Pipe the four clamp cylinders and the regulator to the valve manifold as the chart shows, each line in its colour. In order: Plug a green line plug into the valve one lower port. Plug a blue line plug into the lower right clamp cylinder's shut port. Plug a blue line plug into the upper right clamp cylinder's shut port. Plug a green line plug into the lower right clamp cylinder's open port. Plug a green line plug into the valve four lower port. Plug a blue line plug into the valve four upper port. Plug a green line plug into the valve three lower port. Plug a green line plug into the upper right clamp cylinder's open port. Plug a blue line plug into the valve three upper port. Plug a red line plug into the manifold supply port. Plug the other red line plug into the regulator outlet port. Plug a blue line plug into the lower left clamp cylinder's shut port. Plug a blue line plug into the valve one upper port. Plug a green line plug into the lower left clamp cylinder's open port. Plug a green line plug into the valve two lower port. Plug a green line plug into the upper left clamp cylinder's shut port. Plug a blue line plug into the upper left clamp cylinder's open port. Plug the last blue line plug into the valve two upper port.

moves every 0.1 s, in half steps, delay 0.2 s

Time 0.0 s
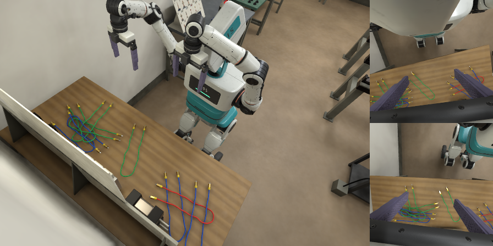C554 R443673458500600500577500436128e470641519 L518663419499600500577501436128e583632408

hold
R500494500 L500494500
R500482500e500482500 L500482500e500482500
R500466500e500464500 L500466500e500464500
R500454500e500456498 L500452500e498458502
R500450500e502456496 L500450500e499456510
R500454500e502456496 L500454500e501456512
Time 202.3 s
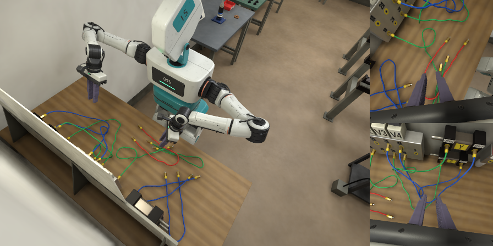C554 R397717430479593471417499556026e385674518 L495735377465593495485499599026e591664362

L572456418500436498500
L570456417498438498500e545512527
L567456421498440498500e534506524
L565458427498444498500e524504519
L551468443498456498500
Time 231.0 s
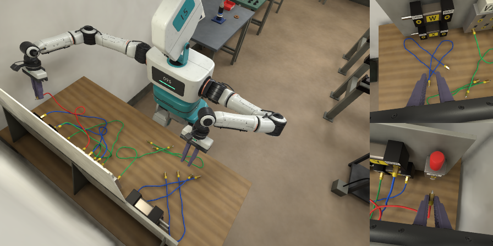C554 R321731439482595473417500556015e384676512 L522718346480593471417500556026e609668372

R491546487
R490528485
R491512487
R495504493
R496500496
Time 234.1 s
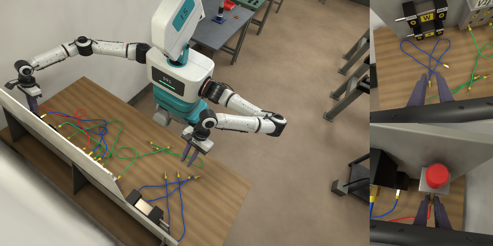C554 R313743426482595474418500557024e382678494 L521720346475593475429500570026e612673373

R520436533 L498530502500568498500
R526430533 L500530502500570500500
R541434529 L502530504500570500500
R556448520 L502528504500570500500
R576466509 L502528502500570498500e487488488
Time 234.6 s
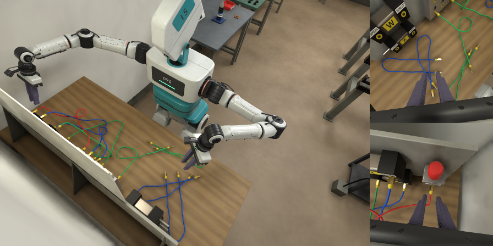C554 R318728433481595474418499557026e383674504 L521727347466594493477499597026e614678375

R591480500498498498500e512502552 L504530502498570498500
R601490495498498500500 L504530500498570500500
R610496490 L506530503500568500500
R614498489 L506530503500568500500
R614498489498500498500 L506530501498570500500
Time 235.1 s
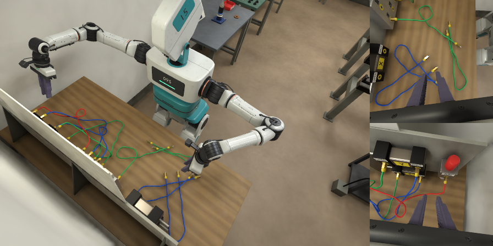C554 R343719435480594472417499556026e386675520 L522736348470594517548500588026e608675369

R612498491 L508528499498570500500
R612498491500498498500 L508528499498570500500e455488473
R612498489500498498500 L508530499498570500500
R612498489498498498500 L508530497498568500500
R602498491e498482486 L508530497498568500500
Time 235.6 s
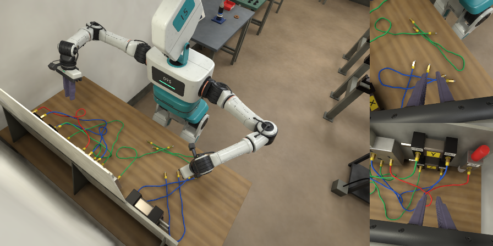C554 R373718432479594471417499556026e387676523 L524744348487594531592500539026e597673362

R585498492e498474482 L509530495498570500500
R563500493500500498500 L507528495498570500500
R539502494 L509530493500568500500
R518500498 L507530493500566500500e463502486
R506500499 L507532495498562500500e467500488
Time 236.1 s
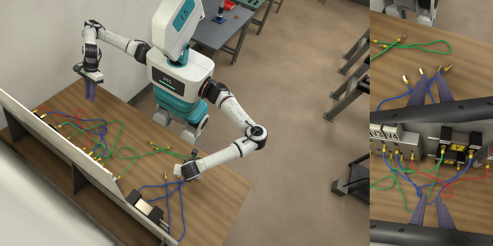C554 R395717431479593471417499556026e387672520 L526752347506595532598500480026e588674358

L505530494498550500500e475504491
L505528494500538500500e485506494
L502522496500524502500
L500516498498510502500
L500508500498502500500
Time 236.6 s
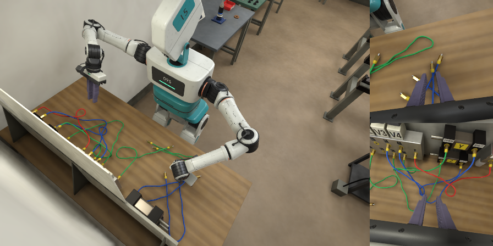C554 R397717430480593471417500556026e386671519 L528760345521595524575500434026e580675355

hold
hold
L509504509500500502496
L520510520
L533516532498500502500
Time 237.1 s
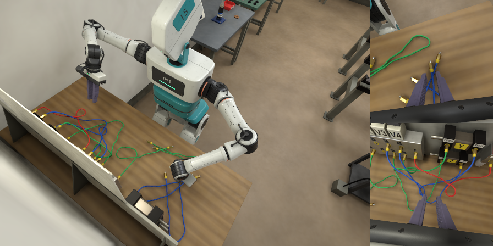C554 R397717430480594471417500556026e386671519 L528762345522595523572500431026e580676354

L540520539496500504500
L543522543496500504500
L540524539498500504500
L527526527
L515526514
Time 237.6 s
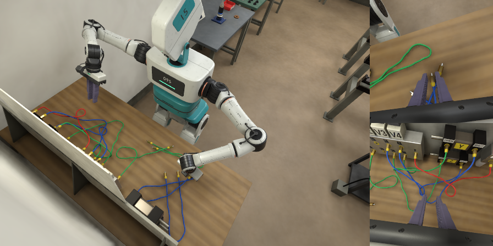C554 R397717430480594471417500556026e386671519 L537767354520596520572500430022e592678359

L506522505
L500516500500500500503
hold
L496502498
L491500491
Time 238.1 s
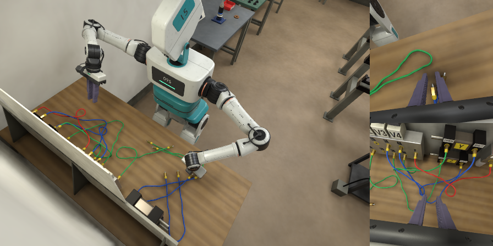C554 R397717430480594471417500556026e386671519 L541773358519596519572500430022e596681360

L486500484e477490489
L480500480e477488489
L478500479
L478500479
L480498478
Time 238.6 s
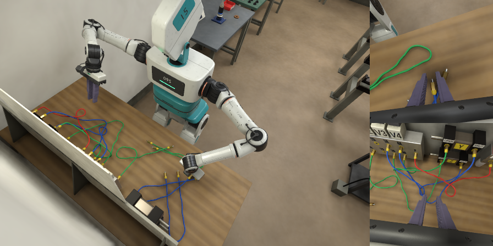C554 R397717430480593471417500556026e386671519 L538773355519596519572500430025e592679358

L484500484
L487500488
hold
L498500498
hold
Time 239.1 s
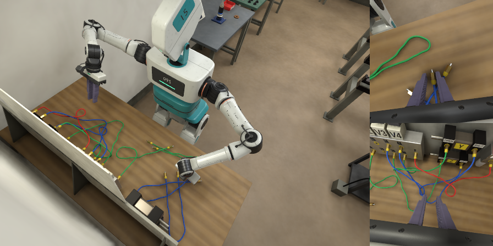C554 R397717430480593471417500556026e386671519 L533773350519596520572500430025e587679356

hold
L499500494
L497502488500500500475
L499502490
hold
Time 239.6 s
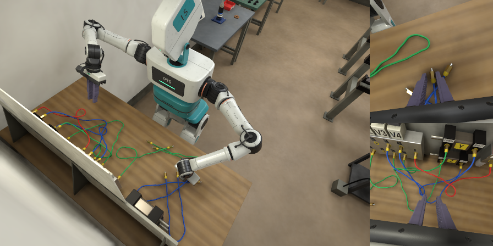C554 R397717430480593471417500556026e386671519 L532773349519596519572500430025e586680356

hold
hold
hold
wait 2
L500490500
L500476500
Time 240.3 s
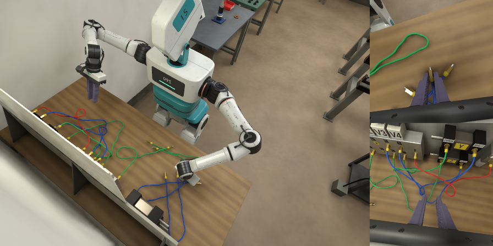C554 R397717430480594471417500556026e386671519 L532774348519596519572500430015e586680356

L498458500
L496444500500496498500
L492438499500486498500
L488442499502474498500
L478458498502458500500e496480502
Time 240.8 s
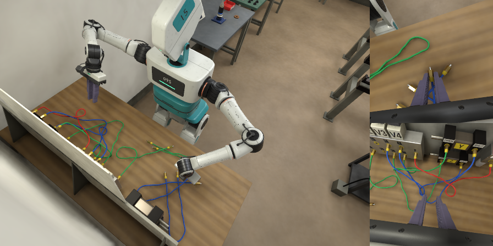C554 R397717430480594471417500556026e386671519 L532763348519596520574500432015e588676357

L470474497502446498500e492486499
L464484496502436498500e492496497
L460490493502430500500e494500497
L459492491502428500500e500500500
L459492491502428500500e506500503
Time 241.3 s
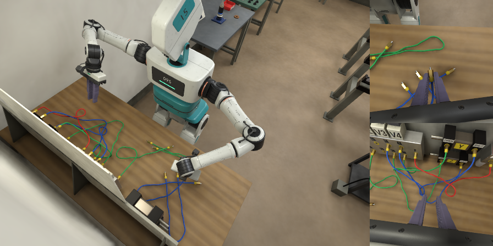C554 R397717430480593471417500556026e386671519 L524754347508596528597500475015e586673357

L459492491502428502500e511496505
L459492489502426502500
L459492489504426502500
L459492489502428502500
L461490488502428502500
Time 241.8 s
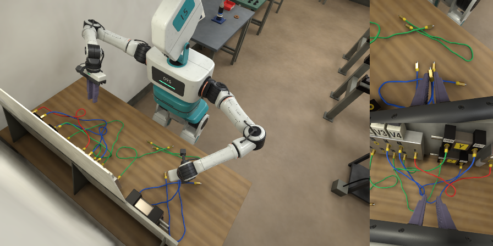C554 R397717430480593471417500556026e386671519 L514752345489595529593500536015e587673357

L461490486502428502500
L461492486502428504500e509488507
L461492486500426504500
L462490484500426502500
L464490484500428502500
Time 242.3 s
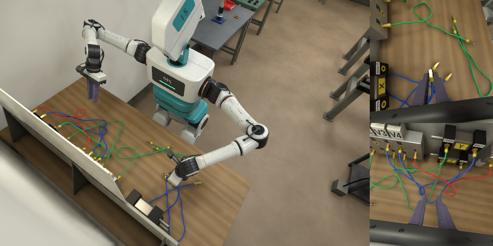C554 R397718430480594471417500556026e386671519 L503750341470594517548500587015e590672359

L464492484500428504500e490492497
L466492484500426504500
L466494482500426504500
L468494482500426504500
L470498484498428504500
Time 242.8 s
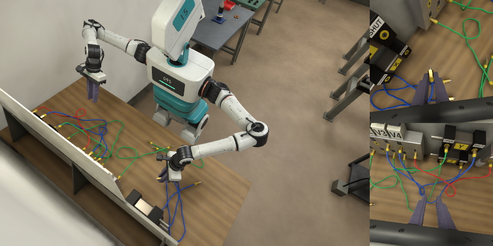C554 R397717430480593471417500556026e386671519 L493748336464593493481500598015e588668359

L472504485498432502500
L476518485498442502500e441498487
L481534486500456502500e451516486
L487548488500474502500
L487550486500486502500
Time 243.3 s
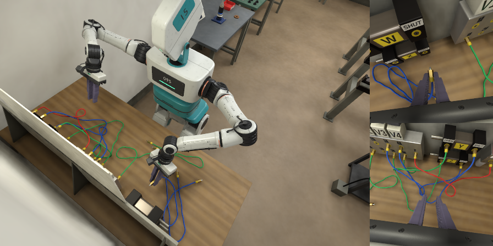C554 R397718430480594471417500556026e386671519 L484749332474592471426501567015e573663356

L487542486
L490528485
L491514487
L495504491
hold
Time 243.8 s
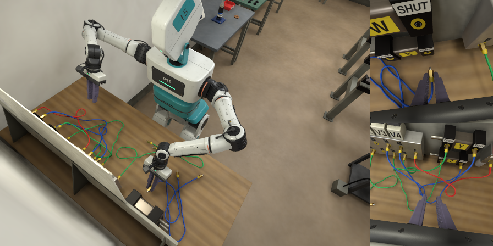C554 R397717430480593471417500556026e386671519 L481761328478592468418500557015e565669353

hold
hold
L495498491
L488498483500498498500
L483500474
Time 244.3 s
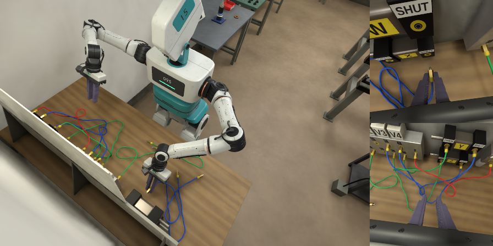C554 R397717430480594471417500556026e386671519 L480761327477592468418500557015e565669353

L479500469498498500500
L481498472
L485498476
L486498478
L486496480
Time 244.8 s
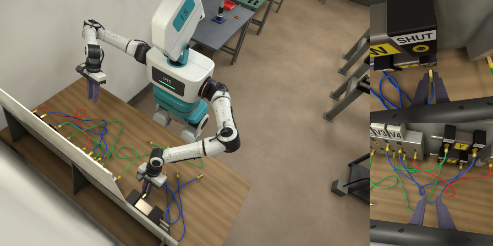C554 R397717430480593471417500556026e386671519 L475760319479592467417501556015e559671352

L486496480
L486494480
L486494480
L491494487
L495496493
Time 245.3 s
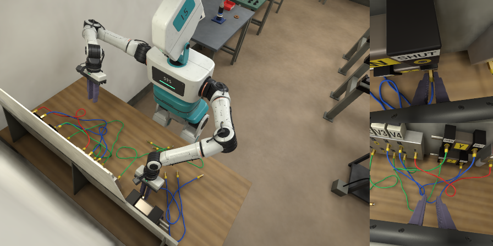C554 R397717430480593471417500556026e386671519 L474761317480593469417501556015e556672352

L498498498
L500498500
hold
hold
L498498500500500500511
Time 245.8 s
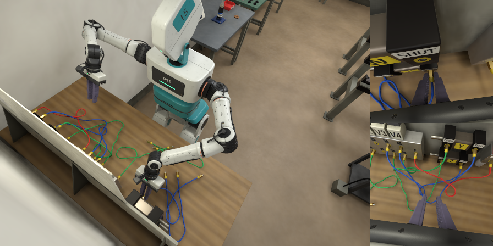C554 R397717430480594471417500556026e386671519 L474761317479592467417501556015e557672352

hold
hold
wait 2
L502502500
L504498504e502490502
L507492509
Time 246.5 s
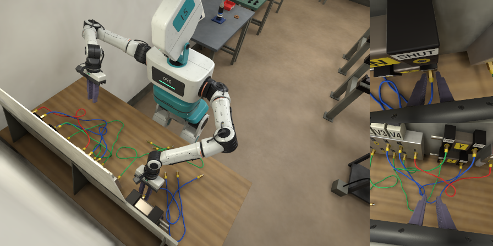C554 R397717430480593471417500556026e386671519 L474760317479592467417501556026e557672352

L512482519
L523472529
L528464537500506500500
L533464542500514500500
L534472538502528498500
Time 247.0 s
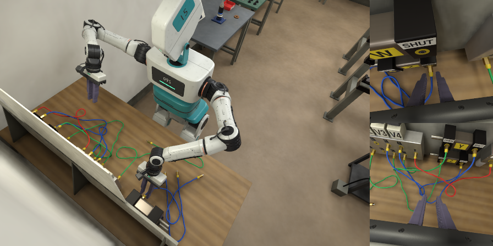C554 R397717430480594471417500556026e386671519 L477756321478592467417501556026e561668353

L533482530502544498500
L532490524502556498500
L532496520502564498500e563512513
L532500518502568498500
L532502516502570498500
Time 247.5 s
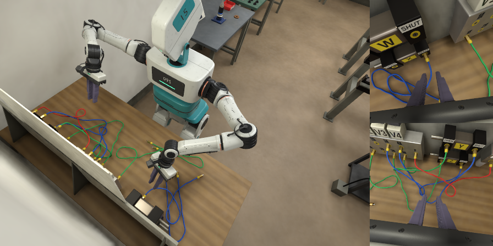C554 R397717430480594471417500556026e386671519 L486749331468592478444501583026e581668356

L534502516502570498500
L536502518500570498500
L538502518500572498500
L538504518500572498500
L538506516500570498500e498506498
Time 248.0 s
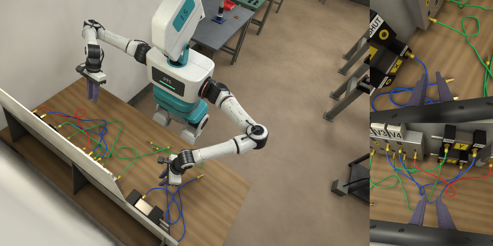C554 R397717430480593471417500556026e386671519 L496750336463593502507501600026e591674359

L538508516498570498500
L540510517498570498500
L542510517500570498500
L541508515500570498500
L541510515498570498500
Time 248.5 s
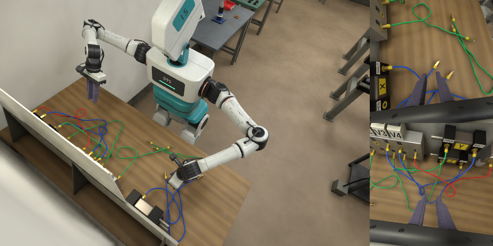C554 R397717430480593471417500556026e386671519 L507752341473593524568501574026e591677358

L543510513498570498500e485498494
L543510511498570498500e485496494
L543508511498570500500e487498494
L543510511498570500500
L543508509498570500500
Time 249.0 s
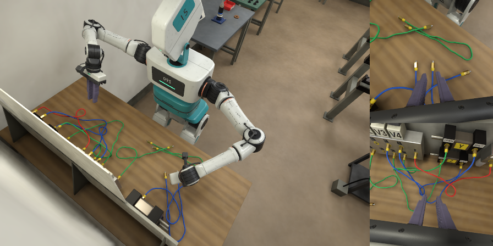C554 R397717430480594471417500556026e386671519 L517754344492594534598500522026e588677357

L542508507498570500500
L542508507498570500500
L542510507500570500500
L542510507500568500500e506498503
L540512505498564500500e511496505
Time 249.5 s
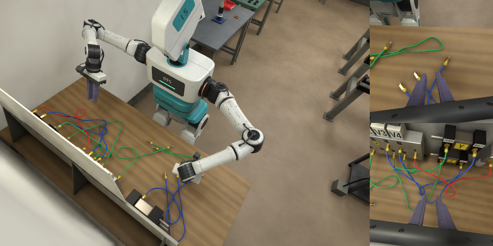C554 R397717430480594471417500556026e386671519 L529756347514595529590501456026e587678357

L534514504498556500500e511500505
L526516503500546500500
L516516502500532500500
L510514501500516500500
L504510500500506500500
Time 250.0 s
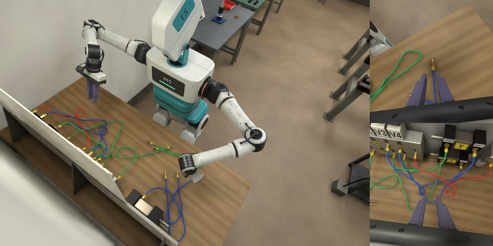C554 R397718430480594471417500556026e386671519 L539760348527595517552500415026e590678358

hold
hold
hold
L508508503
L515518508
L523530511
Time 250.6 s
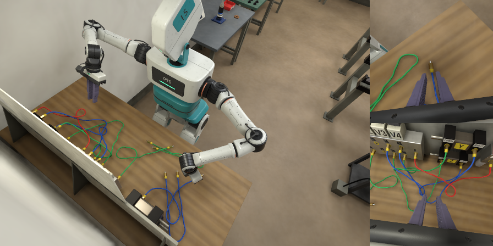C554 R397717430480593471417500556026e386671519 L540762348528595514545500411026e591679358

L527538513500498498500
L521538508
L510532503
L504522500
L500512502
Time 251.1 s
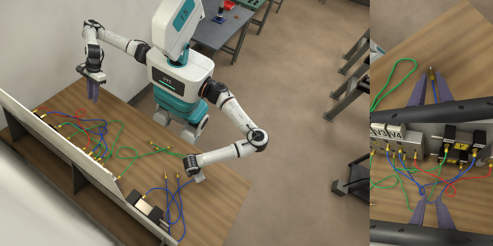C554 R397717430480594471417500556026e386671519 L546770351529595515546500411026e595682360

L500506500
hold
L500500500500500500474
hold
hold
hold
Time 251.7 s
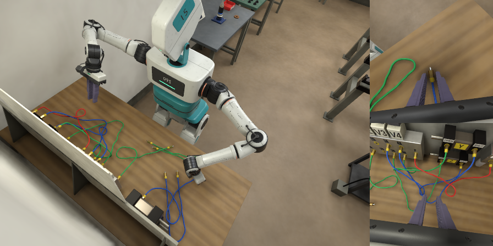C554 R397717430480594471417500556026e386671519 L546774351529595515546500411026e594683359

hold
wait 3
L500492500
L500480500
L500460500
L498446500500498500500
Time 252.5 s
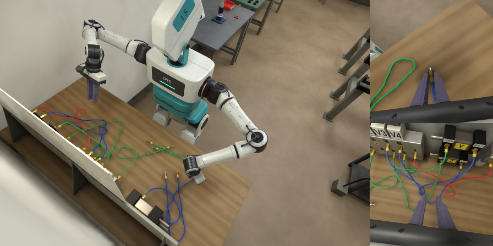C554 R397717430480594471417500556026e386671519 L546773351529595515546500411015e595683359

L490438501500490500500e506474505
L481438504502480500500
L467448506502466498500
L455462507500452498500
L443470508500440500500
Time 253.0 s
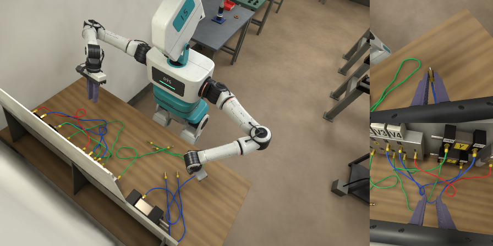C554 R397717430480594471417500556026e386671519 L543757351526595518556500417015e595678360

L435476509500434502500
L433482508500432502500
L433482508500430500500e481486494
L433480506500430500500
L431480504500430502500
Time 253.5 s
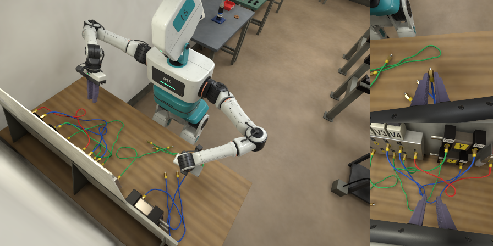C554 R397717430480593471417500556026e386671519 L526750353512595530593500463015e588675357

L431480506500430502500
L431480504500430500500
L431480504500430500500
L431480502498430502500e494480501
L433478502498430502500
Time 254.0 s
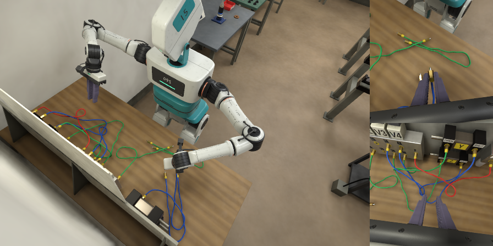C554 R397717430480594471417500556026e386671519 L507744355491595531596499529015e584673356

L434478500500430502500
L434480500500430502500
L436480501500430500500
L436478499500430500500e468462502
L436478499500430502500
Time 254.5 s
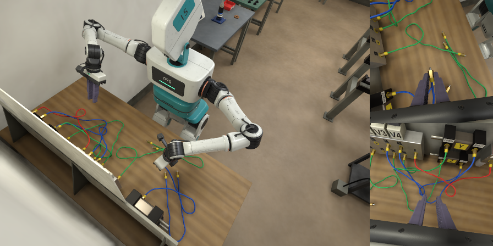C554 R397717430480594471417500556026e386671519 L490739355475595520563500578015e581668356

L436478499500430502500
L438480499500430500500
L440482497500430500500
L440484497500430502500
L440488497500430502500e419452523
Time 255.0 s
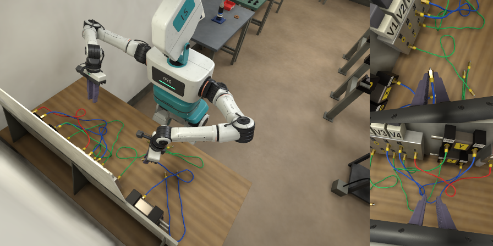C554 R397717430480594471417500556026e386671519 L471733355468595498494500600015e565655358

L442492499498430500500
L444498500498432500500
L448506498500436502500
L456520497500448502500
L466536496498462502500
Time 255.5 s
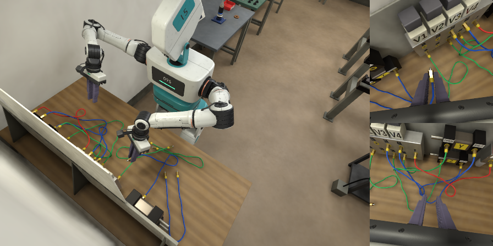C554 R397717430480594471417500556026e386671519 L455731354476595479435500576015e541645365

L477546493498478502500
L483546488500488500500
L488536485
L490524485
L493510489
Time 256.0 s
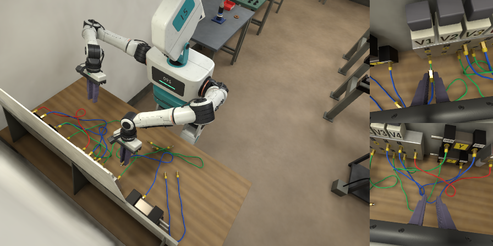C554 R397717430480594471417500556026e386671519 L447742352482595473417501556015e528650367

L495504493
hold
hold
L500498500
hold
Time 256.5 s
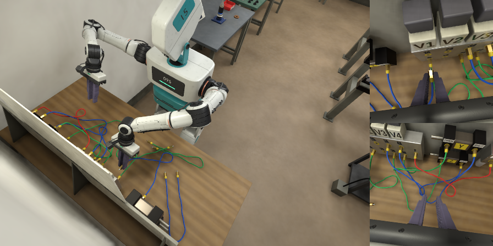C554 R397717430480594471417500556026e386671519 L446744350482595473417501556015e527652366

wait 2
L495500491
L490500483500498500500
L483502474
L479502469502498500500
L481500472
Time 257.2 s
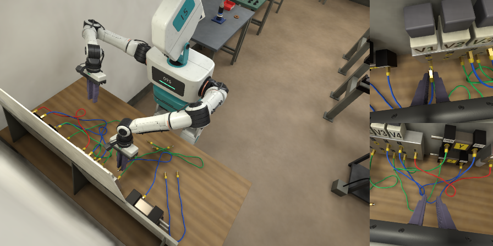C554 R397717430480593471417500556026e386671519 L444744346482595473417500555015e526654366

L485498476500498502500
L486498480
L488496481
L486496478
L486496478
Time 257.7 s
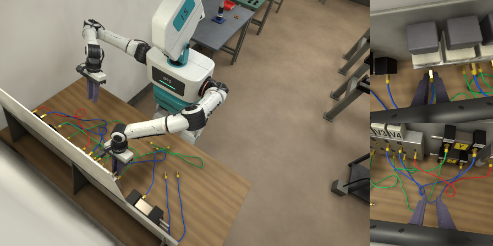C554 R397717430480593471417500556026e386671519 L440744341483595474416500554015e523658366

hold
hold
L495498493
L500500498
L500500500
